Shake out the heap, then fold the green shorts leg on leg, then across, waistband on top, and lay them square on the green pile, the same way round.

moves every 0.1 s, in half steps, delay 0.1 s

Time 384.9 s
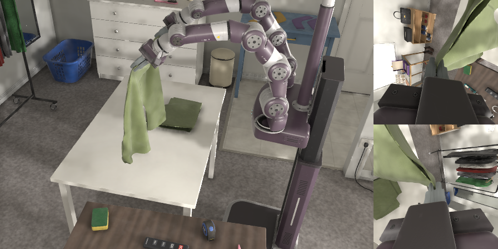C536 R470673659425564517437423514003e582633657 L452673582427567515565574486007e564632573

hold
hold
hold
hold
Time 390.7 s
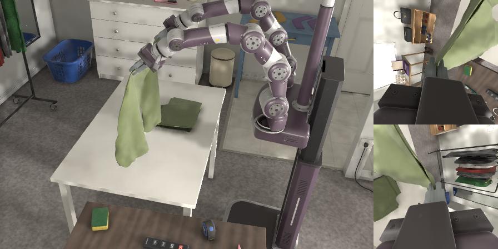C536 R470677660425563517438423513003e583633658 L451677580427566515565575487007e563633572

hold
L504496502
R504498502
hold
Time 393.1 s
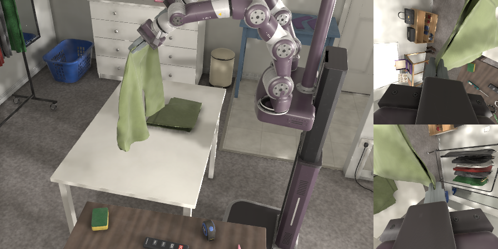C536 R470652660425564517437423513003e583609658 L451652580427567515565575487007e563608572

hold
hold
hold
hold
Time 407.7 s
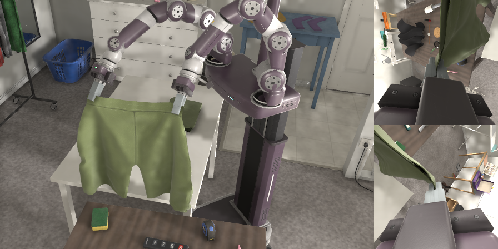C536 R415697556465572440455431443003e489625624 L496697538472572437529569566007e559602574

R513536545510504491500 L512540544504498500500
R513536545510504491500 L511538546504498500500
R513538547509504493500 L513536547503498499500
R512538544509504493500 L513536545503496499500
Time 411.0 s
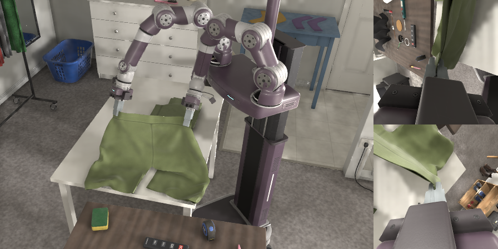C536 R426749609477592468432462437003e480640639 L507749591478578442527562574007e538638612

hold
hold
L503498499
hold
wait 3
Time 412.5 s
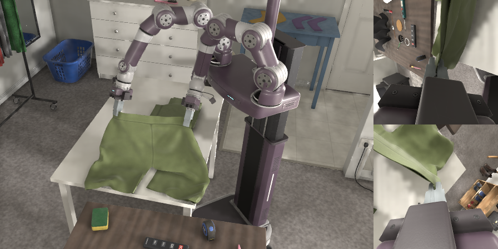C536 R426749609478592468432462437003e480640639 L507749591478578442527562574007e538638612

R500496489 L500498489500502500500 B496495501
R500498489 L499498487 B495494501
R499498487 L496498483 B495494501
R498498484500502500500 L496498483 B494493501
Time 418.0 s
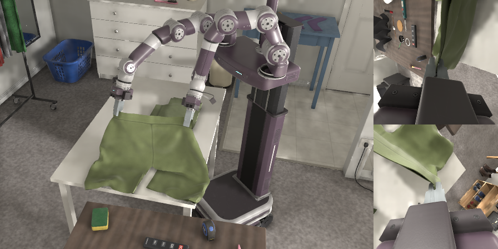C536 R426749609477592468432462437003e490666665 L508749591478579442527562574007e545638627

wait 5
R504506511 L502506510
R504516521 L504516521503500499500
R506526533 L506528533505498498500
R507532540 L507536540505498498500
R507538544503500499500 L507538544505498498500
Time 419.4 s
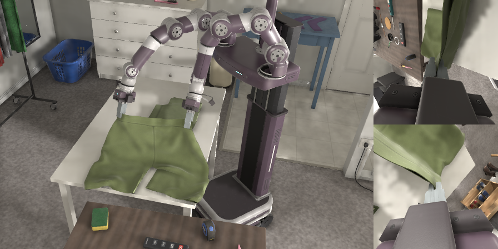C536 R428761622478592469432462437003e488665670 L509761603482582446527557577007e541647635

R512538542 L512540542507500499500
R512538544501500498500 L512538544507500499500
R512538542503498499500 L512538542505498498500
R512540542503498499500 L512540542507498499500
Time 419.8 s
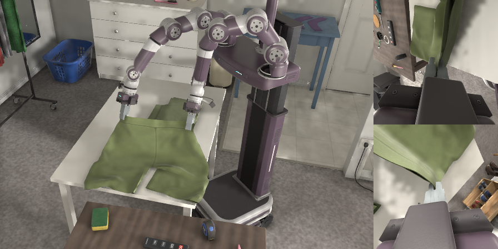C536 R430769630478593469433463436003e486667674 L511770612483585449527553580007e539654640

R512538542 L512540542507498499500
R512538542503500499500 L512538542507498499500
R512538542503498499500 L512538542507498499500e484530528
R512540542503498499500 L512540542507500499500e483530530
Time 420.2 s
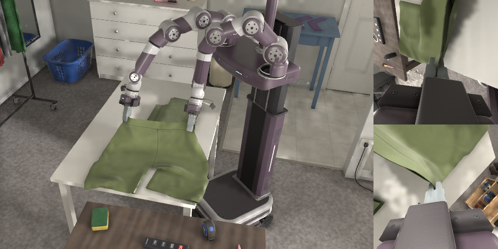C536 R432778639479593470433464435003e485672678 L513778621485587452526550583007e538661646

R512538542503498499500 L512540542507498499500
R514538543 L511538541507498499500
R512536542502498501500 L511536541507498499500
R514538543503498499500 L512540542507498499500
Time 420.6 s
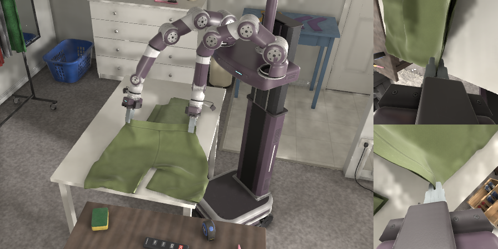C536 R434787648480594471434466433003e484677682 L515787630487589456525546585007e536667652

R512538542503498499500 L512538544507498499500
R512538542 L512538544507500499500
R513538545502498501500 L512538542507500499500
R514536543 L514536543509498499500
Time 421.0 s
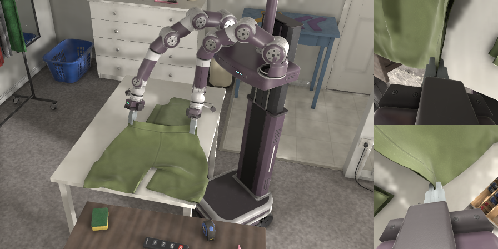C536 R436795657481594472435467432003e484684688 L517795639489591459525542587007e537675658

R513536545502498501500e513540530 L513536545509498499500
R512534544502498501500 L512536544507498499500
R512534542503498499500 L512536542507498499500
R511528535503498499500e516536524 L509528534507498499500
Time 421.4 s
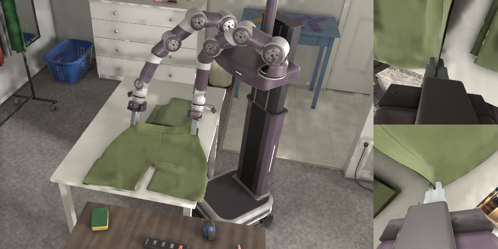C536 R438803666482594472436467431003e487692694 L519804648490593464524538589007e538682664

R509520525e518530519 L508520523
R507508514e509516510 L505510513
Re501504503 L505502504502500501500
hold
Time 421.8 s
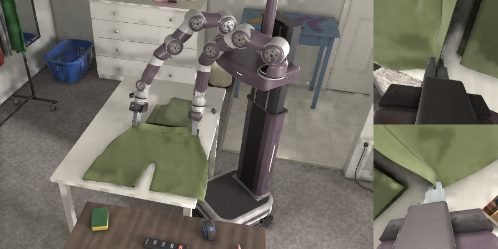C536 R439808672482595473436468430003e489697698 L520809654492594466523535591007e539687667

hold
hold
hold
hold
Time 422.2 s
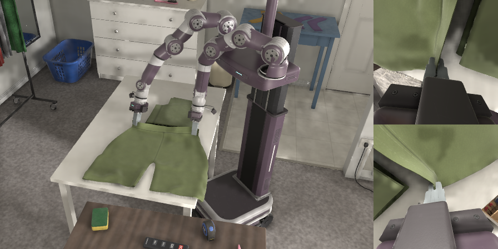C536 R439808672482595473436468430003e489697698 L520809654491594467523534591007e539686667

hold
R503498499
R503500499 L502502501
R504504502 L501506503
R505508504 L503508503
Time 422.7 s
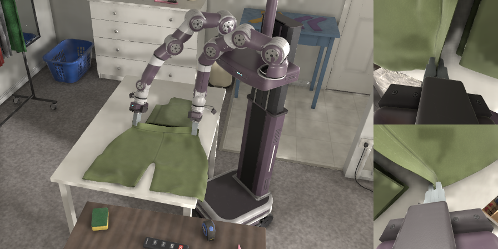C536 R439809672482595473436468430003e489698697 L520809654491594467523535591007e539687667

R505510504 L503508503
R504508502500500500517e509518504 L504506502500500500513
R502502501
L504500500
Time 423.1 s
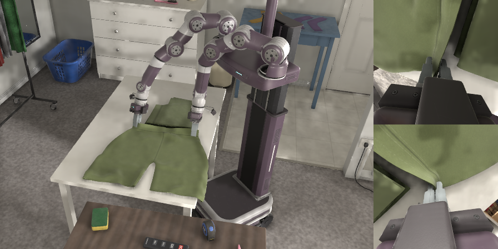C536 R439811672483595473436468430019e490700698 L520811655491594466523535591020e539689667

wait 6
R504498502
R505498504499500502503 L507500503503500499503
R506496511 L509500510507500499500
R506496518 L506498516510500498500
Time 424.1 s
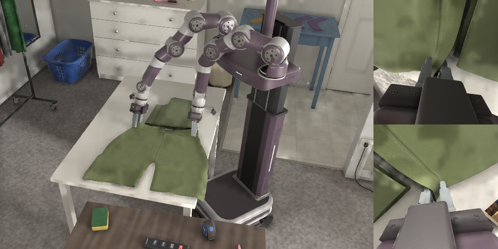C536 R440811673482595473436468430023e491701699 L520811655492594467523534591024e539689667

R507496520502500501497 L506496518510500498497
R508492521503500497503 L506492516510500498503
R507482518506498496500 L503484514510500498500
R504474515509498495500 L502476512510500498500
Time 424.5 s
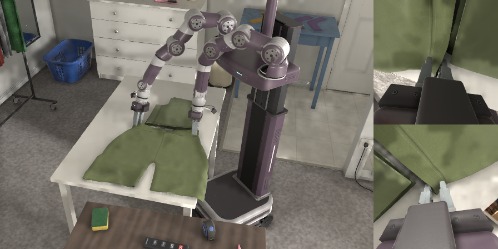C536 R441811677483595473436468430027e491700701 L521810659493596474524527593025e539687667

R507474514511500494500 L502474512510500498500
R507466509511506494524e489478495 L499468506510500498524e465460505
R510454502509514493500e477440483 L494456499509498499500
R508444497508522492500 L491446490508498497500
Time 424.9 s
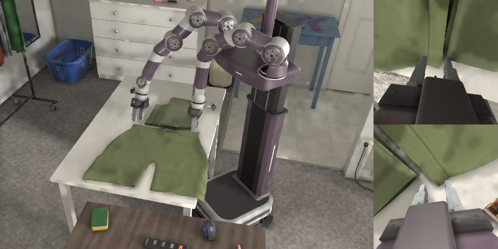C536 R441805680486597480435476428051e489692700 L520805661494598480524521595051e535680667

R509440493507526490500 L486442487509498499500
R512444492507526490500 L491444485509498499500
R510440491508524491500 L489440489509498499500
R509440493508524491500 L490442487507498499500
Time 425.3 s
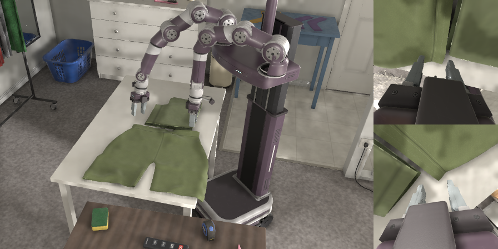C536 R443794679489599487422484440050e484677696 L518793659496599487523514596050e532668663

R509440493507524490500 L490444487507498499500
R507454494505520493500 L491456490505498498500
R505476498 L498478495503498499500
hold
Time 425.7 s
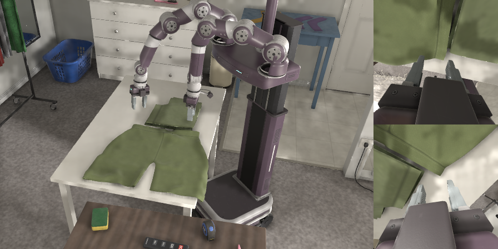C536 R444783678493600493412491453050e484666692 L515782657497600492522509597050e529656658

hold
hold
R503498499
R503498497 L505500498
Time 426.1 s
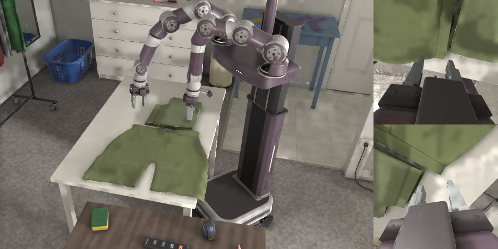C536 R444782678494600494412491453050e484666692 L514782657497600492521508597050e529656658

R504498495 L505500498
R503498493 L505500498
hold
hold
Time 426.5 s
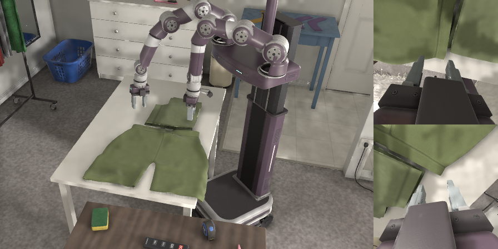C536 R444782677494600494412492453050e484666692 L515782657497600492521508597050e529656658

hold
R511498496501500498500 L512498481500506500500
R520498489 L518498462500510500500
R529498482 L529500438503516499500
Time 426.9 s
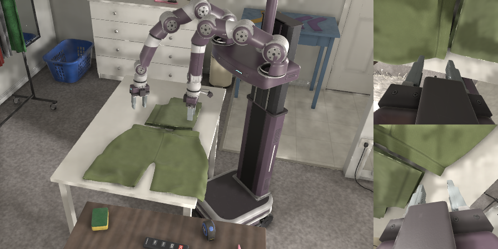C536 R444782677494600494412492453050e484666691 L515782656497600492523508597050e529656657

R536498476503498499503 L538500423503522499503
R541500474 L541500413501524498500
R539500475501498498500 L544500412499524497500
R541502476501498498500 L543502414499524497500
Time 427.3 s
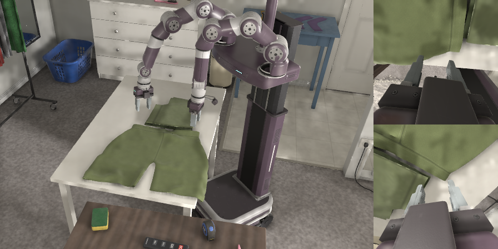C536 R451782672495600495412493452053e487664688 L521782641497600495536506593053e535656643

R538500477501498498500 L543502416501524498500
R539500475501498498500 L543500416501524498500
R539500475502498496503 L543500414499524497503
R541500476 L543500414499524497500
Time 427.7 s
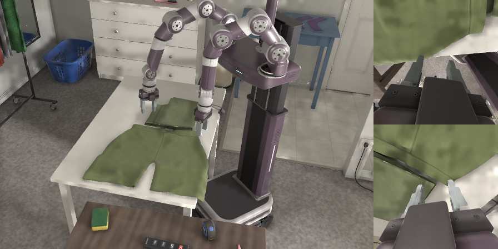C536 R459783668496600496413495451053e489663683 L529782624497600497552504585053e542656627

R539500475503498499500 L543502414499524497500
R539500475503498499500 L541502415499524497500
R541500476 L541500415500526496500
R539500475501498498500 L543500416500526496500
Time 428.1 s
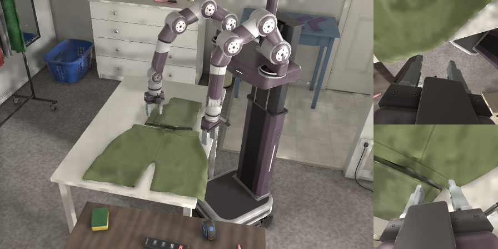C536 R467783663498600498413497450056e493662678 L537782606497600498567503575056e549656612

R538502477502498496503 L543502416500524496503
R538500477502498496500 L543502416499524497500
R538500477501498498500 L540500417499524497500
R532500481501498498500 L535500434499518497500
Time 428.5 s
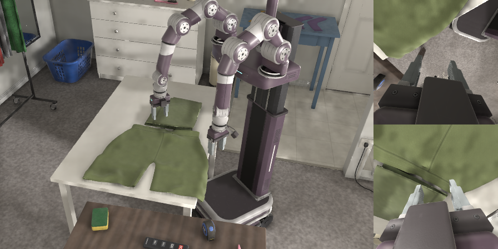C536 R475784658500600499414499449059e496661673 L545783589499600500579501561059e554656595

R524500489 L524500454501514498500
R513500495 L514500478
hold
hold
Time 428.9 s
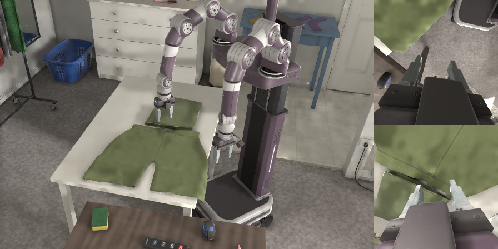C536 R479784654500600500414500448059e499661670 L550783578499600501585500552059e557656585

L501498503
hold
hold
hold
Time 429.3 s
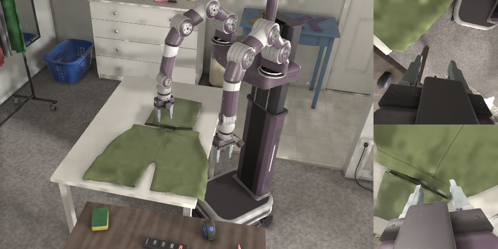C536 R479784654500600500414500448059e499661670 L550783578499600500585500552059e557656584

hold
R500498504 L500498504
R499498506 L499498506
L499498506
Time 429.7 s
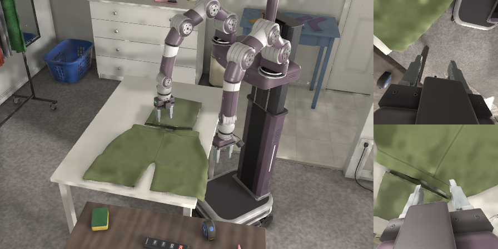C536 R479784654500600500414500448059e499661670 L550783578500600500585500552059e557656585

hold
hold
hold
B499504496
B498511486
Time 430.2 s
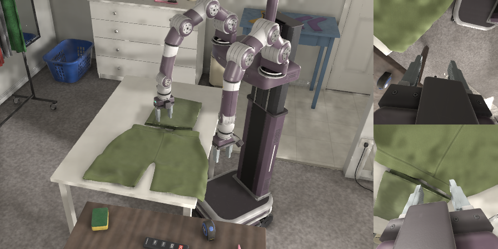C536 R479784655500600500414500448059e499661670 L550783578500600500585500552059e557656585

B496522474
L505498498500500500500 B495532462
B493541452
B493548442
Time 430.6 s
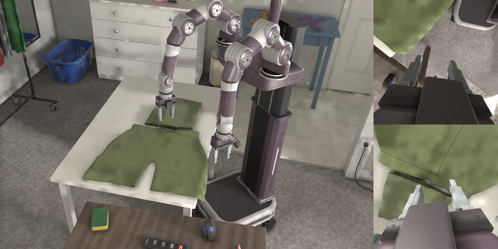C536 R483784657501600499411500454059e504661671 L548782576500600500589500546059e556656581

B492555433
B492560428
L500500500 B492565423
B492567420
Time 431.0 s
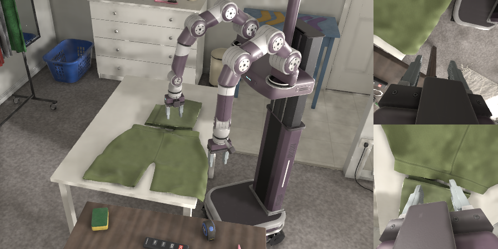C536 R494784659500600500404500472059e517661669 L543783567500600500596500529059e551656572

B491567420
B491566421
B492563424
B493559428
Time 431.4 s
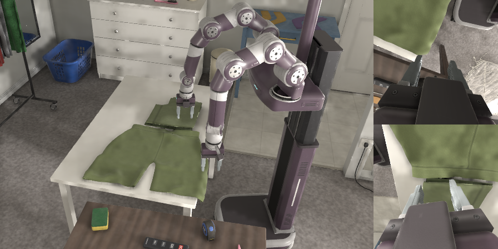C536 R509784659500600500400500495059e533661664 L535783558500600500600500506059e544656561

B493554435
B493547443
B493540453
B495530464
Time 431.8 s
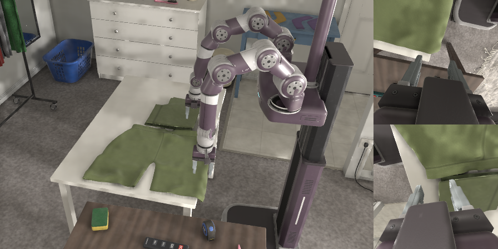C536 R520784657500600500401500514059e545661657 L526783553500600500599500487059e535656554

B496521475
B498511487
hold
hold
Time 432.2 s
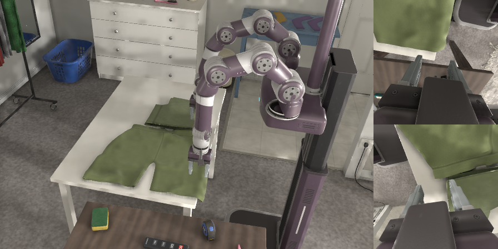C536 R525784655500600500402500522059e550661653 L523783551500600500598500479059e532656552

hold
hold
hold
L503500497502502505503
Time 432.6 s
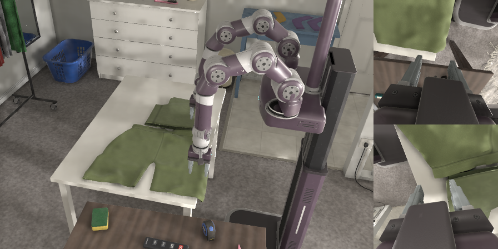C536 R525784656500600500402500522059e550661653 L523783552500600500598500479059e532656552

L505500498504502511504
R501498503501500503500 L508500497506504518500
R501496503 L511500496507506520500
L512500497504504515500
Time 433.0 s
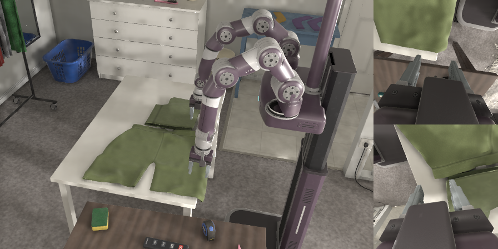C536 R524784655500600500402500522059e550661653 L523783551493600503597507477063e543658550

Le522508499
hold
hold
hold
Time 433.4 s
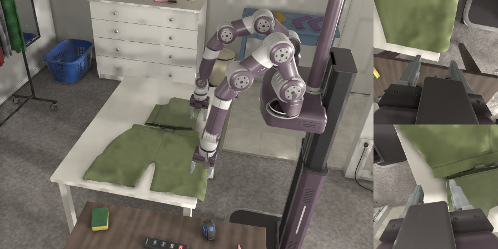C536 R524783656499600500402499522059e550661653 L524783550486599505596515476063e551659549

hold
L506498501
hold
hold
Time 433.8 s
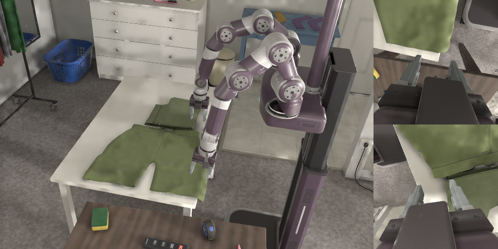C536 R524784656499600500402499522059e550661653 L524783550487599505596514476063e551659549

hold
hold
L504498502
R503498499499500502497 L506500501501500503500e503502497
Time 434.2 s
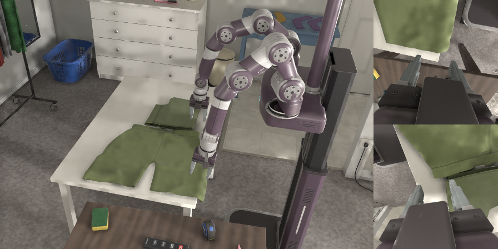C536 R524784656499600500402499522059e550661653 L524784550487599505596514476063e551660549

L508500497503502512500
R502498501 L509500495507506520503e461494475
R502496501501500503500 L511502496508506527500e457496469
R499494502 L502508481505506535500e461512459
